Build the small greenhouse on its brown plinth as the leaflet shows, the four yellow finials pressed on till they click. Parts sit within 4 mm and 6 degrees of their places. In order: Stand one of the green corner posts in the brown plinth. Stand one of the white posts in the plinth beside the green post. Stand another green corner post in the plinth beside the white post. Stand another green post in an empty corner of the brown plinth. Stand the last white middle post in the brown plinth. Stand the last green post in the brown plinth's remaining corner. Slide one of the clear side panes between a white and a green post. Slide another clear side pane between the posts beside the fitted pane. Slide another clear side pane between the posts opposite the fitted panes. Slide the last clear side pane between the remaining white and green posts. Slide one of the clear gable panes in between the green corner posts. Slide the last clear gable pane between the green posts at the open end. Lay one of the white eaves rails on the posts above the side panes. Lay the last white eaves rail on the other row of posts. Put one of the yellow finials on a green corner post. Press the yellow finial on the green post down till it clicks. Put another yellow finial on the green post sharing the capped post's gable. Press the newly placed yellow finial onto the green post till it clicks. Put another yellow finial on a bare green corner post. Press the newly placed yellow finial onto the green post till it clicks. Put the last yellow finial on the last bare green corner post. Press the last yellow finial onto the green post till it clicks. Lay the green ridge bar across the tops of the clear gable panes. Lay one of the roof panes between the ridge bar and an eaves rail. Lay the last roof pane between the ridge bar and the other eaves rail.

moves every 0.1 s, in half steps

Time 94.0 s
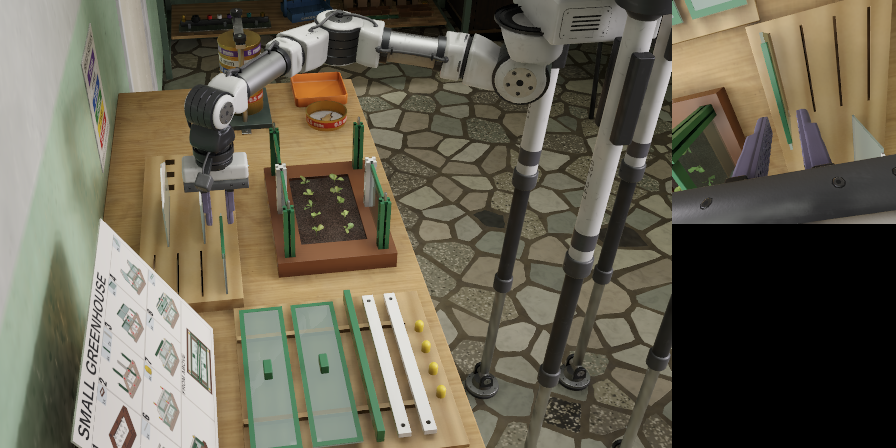C538 R451719535499600500401499485026e503664610

hold
R502522493
R503542489
R503556492
R500548497
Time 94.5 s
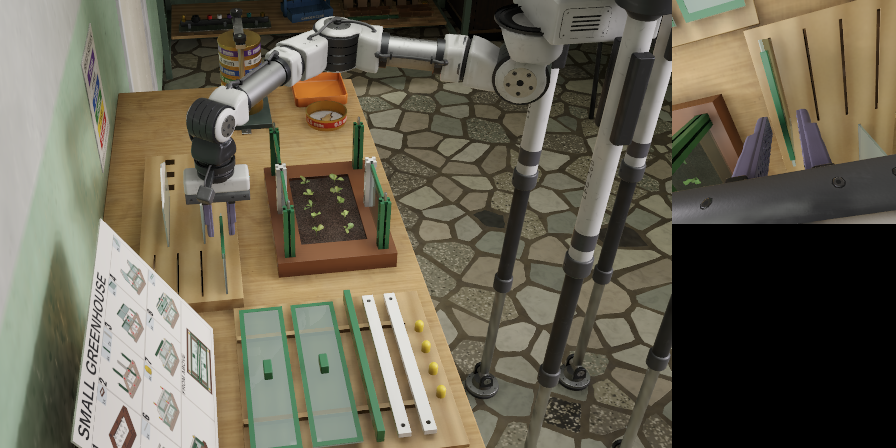C538 R451726534499600500401499485026e503667609

R500530500
hold
hold
R500500500500500500474
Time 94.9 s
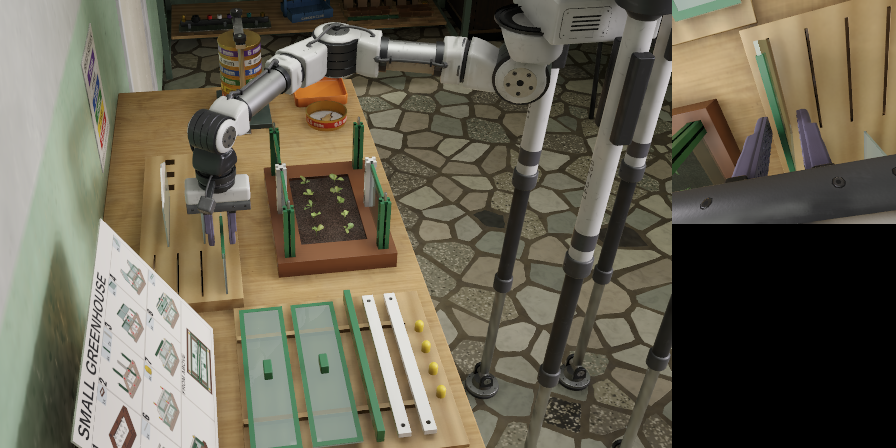C538 R451730534499600500401499485026e503670609

hold
hold
hold
hold
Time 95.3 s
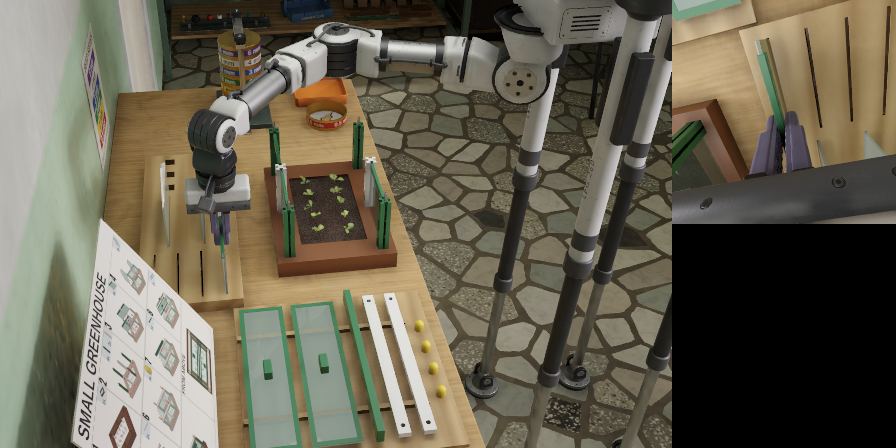C538 R451730534499600500401499485005e503670609

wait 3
R500478500e501482501
R500452500e501466499
R500420500
R501404499
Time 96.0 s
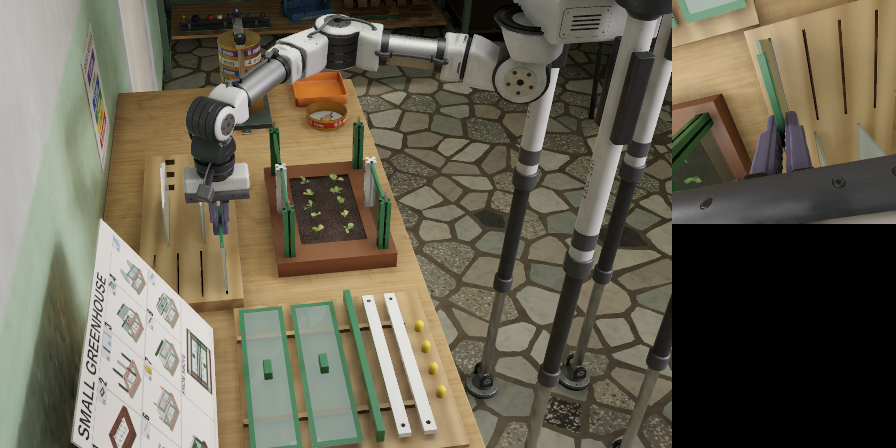C538 R451721534499600500401499485005e503665609

R500390500
R501388501e507444490
R507388507e510440496
R516394518e514442509
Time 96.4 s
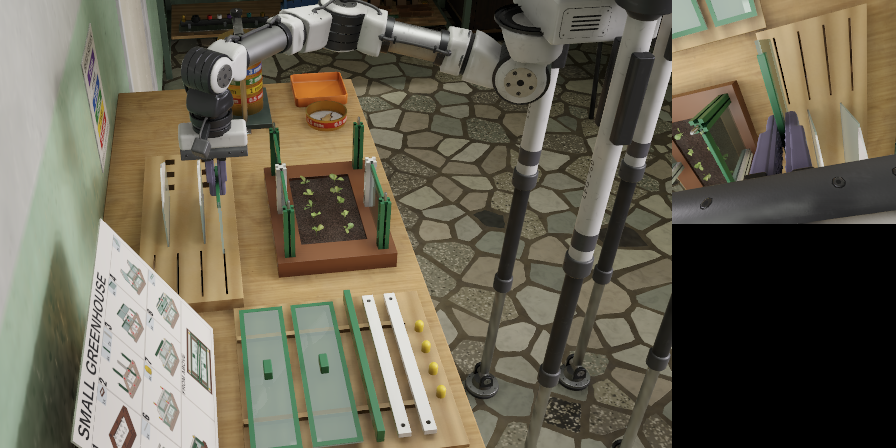C538 R451702534499600500401499485005e505654607

R537414540500498500500
R556438557501496499500
R569466572
R577488578501498499500e534490599
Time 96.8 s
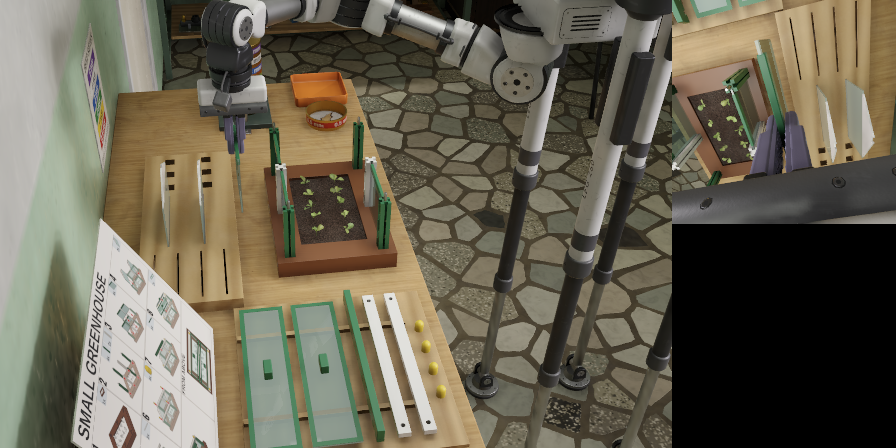C538 R461685545498600500401499483005e509647619

R580504581e541496604
R580508581e547500601
R580508581e550506595
R580508581e556508593
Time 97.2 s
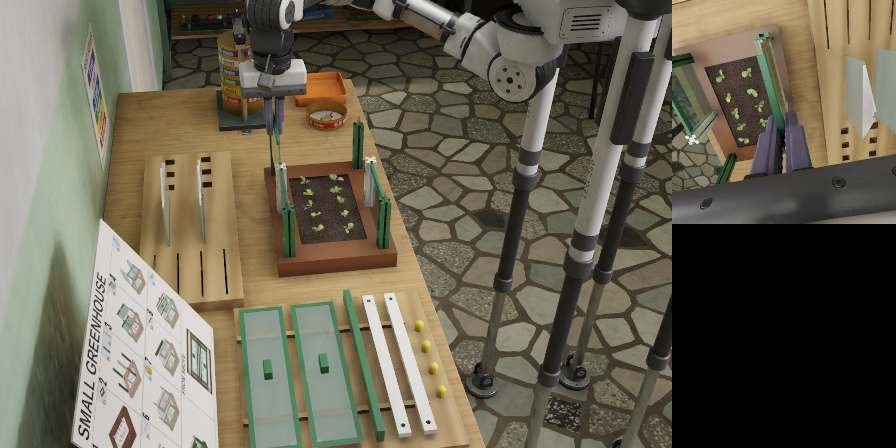C538 R475686559498600500402498483005e518647640

R580508581e560510589
R580508581e566512586
R580508581e572516584
R580506581e586498579
